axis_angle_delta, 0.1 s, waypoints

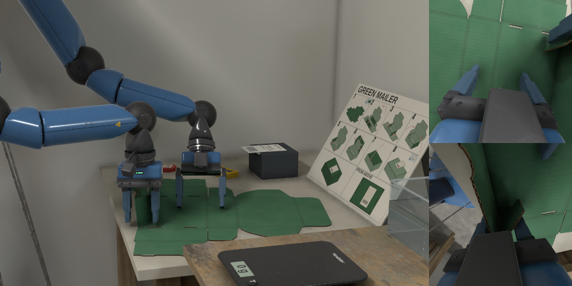R 393 -99 875, 0 0 -100, 99 -10 0, 51. L 535 -8 870, -6 -50 -86, -99 12 0, 91. Base. Camera 398 -1513 1379, 11 97 -23, 99 -11 0

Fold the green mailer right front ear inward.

right position: 0.4 -2.4 0.1; rotation: 0.83 0.26 -0.50 0.5; gripper: 5.0
left position: -0.3 -0.1 -1.2; rotation: 0.63 0.09 0.77 0.5; gripper: 9.4
base: 0.1 0.0 0.0
